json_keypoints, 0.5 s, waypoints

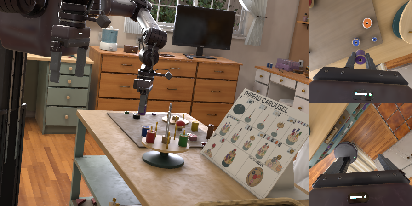R 367 -354 339, -1 0 -100, 0 -100 0, 110. L 347 296 127, 0 0 -100, 20 -98 0, 30. Base. Camera 914 -1335 542, -30 93 -22, 94 33 13
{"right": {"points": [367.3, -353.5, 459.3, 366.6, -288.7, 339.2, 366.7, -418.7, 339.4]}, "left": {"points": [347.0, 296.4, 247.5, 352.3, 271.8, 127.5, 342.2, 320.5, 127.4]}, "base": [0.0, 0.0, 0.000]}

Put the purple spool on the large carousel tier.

{"right": {"points": [366.9, -353.7, 459.3, 366.2, -288.6, 339.4, 366.3, -418.6, 339.2]}, "left": {"points": [458.8, 151.4, 287.6, 461.2, 140.8, 167.7, 457.1, 160.4, 167.5]}}
